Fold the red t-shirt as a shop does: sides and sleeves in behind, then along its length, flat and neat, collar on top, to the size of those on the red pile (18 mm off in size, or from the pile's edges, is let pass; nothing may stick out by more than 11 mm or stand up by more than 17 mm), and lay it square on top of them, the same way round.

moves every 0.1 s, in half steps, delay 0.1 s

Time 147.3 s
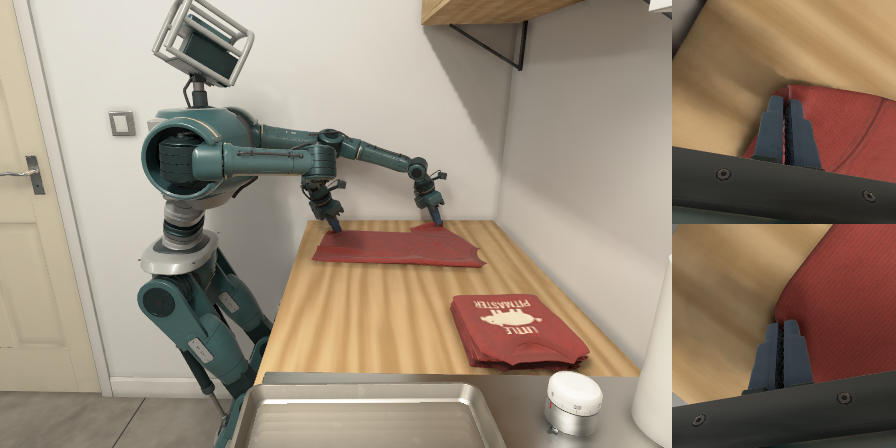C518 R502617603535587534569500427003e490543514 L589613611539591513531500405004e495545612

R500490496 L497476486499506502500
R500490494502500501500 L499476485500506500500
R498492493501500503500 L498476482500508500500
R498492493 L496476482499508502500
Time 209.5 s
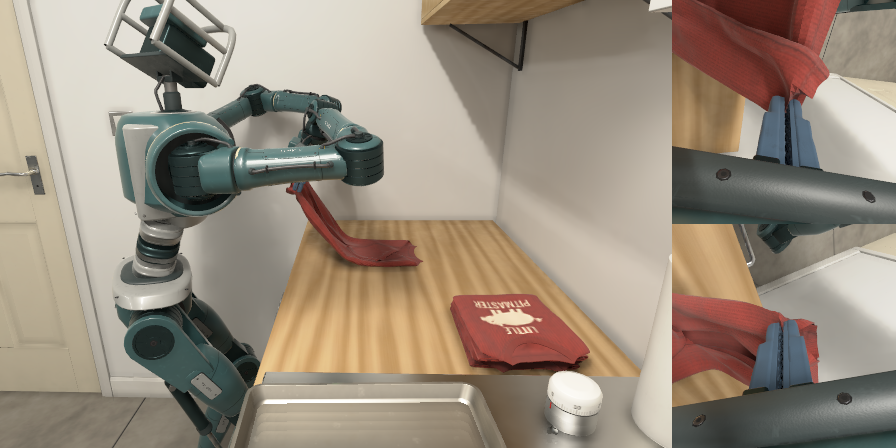C518 R475564537466592520407464505002e512529455 L475563578464593496407464505002e434510623

R487470500500500506500 L487472500500500506500
R489474500500498504500 L490474498500500504500
R492478499 L492478499500500504500
R492482499501500503500 L492482499
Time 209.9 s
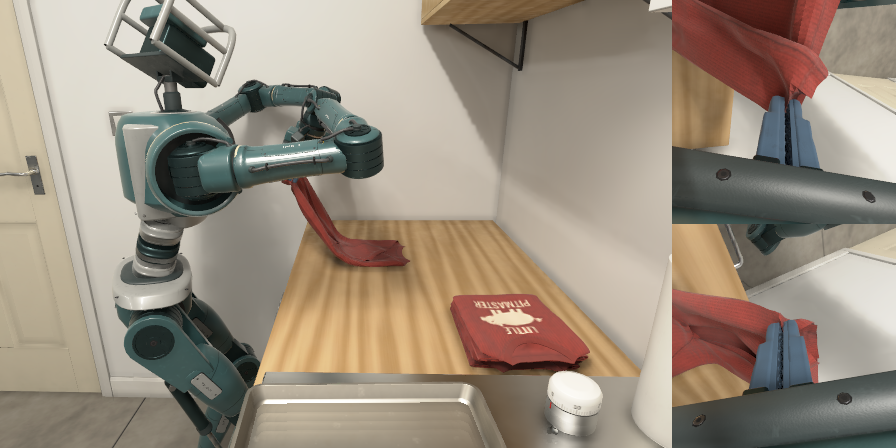C518 R472558537462590520408460505002e512526455 L473557578460592497408461505002e433506622

L496490500
hold
L500500500
hold
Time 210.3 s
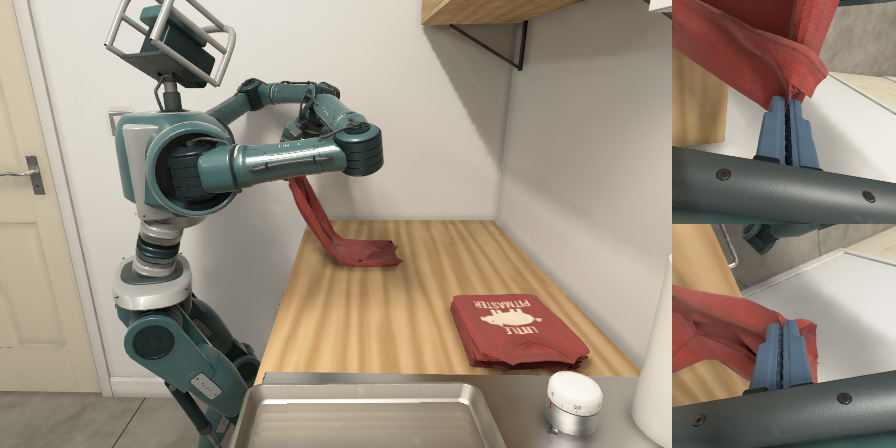C518 R471555537461590520409460505002e512525456 L472554578459591497409459505002e433506622

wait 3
R496498499 L496498500
R492494499 L492496499
R487492500 L487492500
R485492499498500499500 L485492499
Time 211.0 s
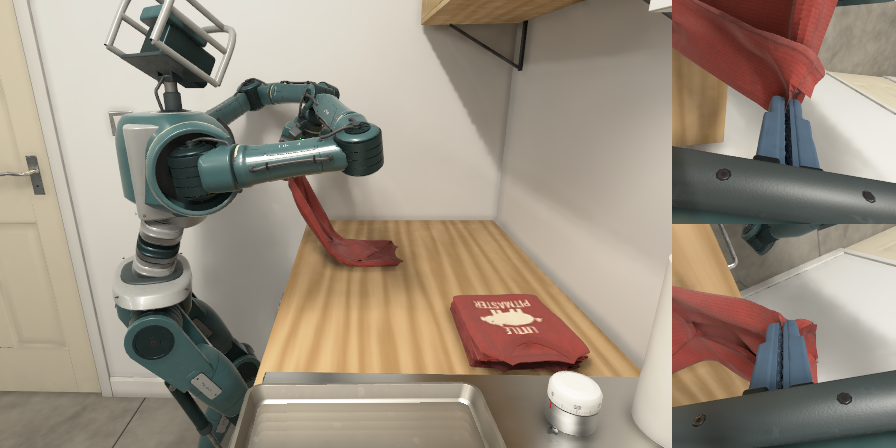C518 R470555537461590520409460505002e512525456 L471554578459591497409459505002e432506623

R484492498 L483490500501500498500
R481490499 L481490499
R481488499501500498500 L481488499
R479488499 L481488499498500499500
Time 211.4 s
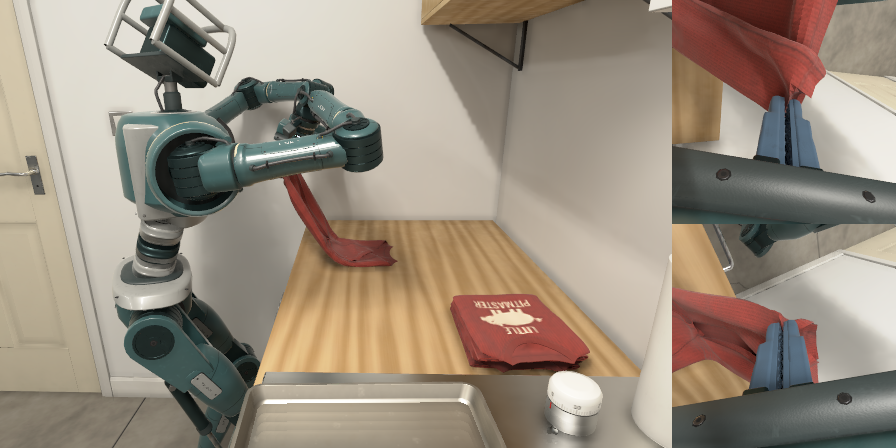C518 R467553537462590520408460505002e511523457 L467552578460592497408461505002e430505624

R479490499 L481490499
R481490499498500499500 L481490499
R484490498 L483490500501500498500
R485492499 L484490498e484488503
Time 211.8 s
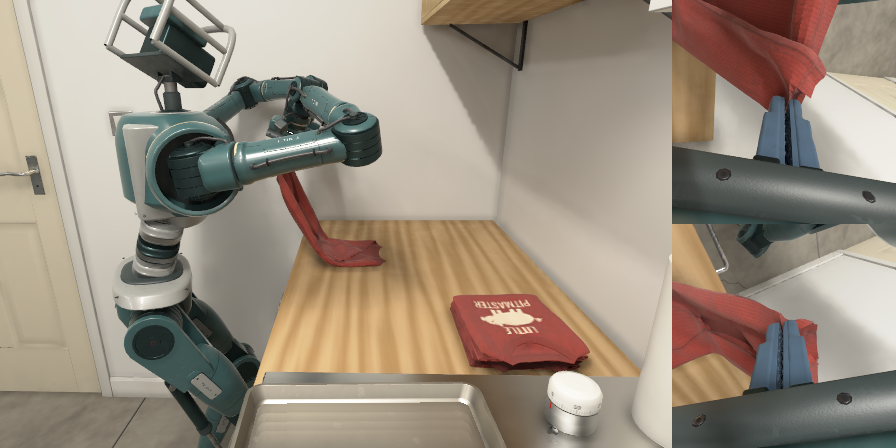C518 R463551537463591520408461505002e511521459 L463550578461592497408461505002e426504626

R487492500 L487492500
R489494500 L490494498
R494496500500500500500
hold
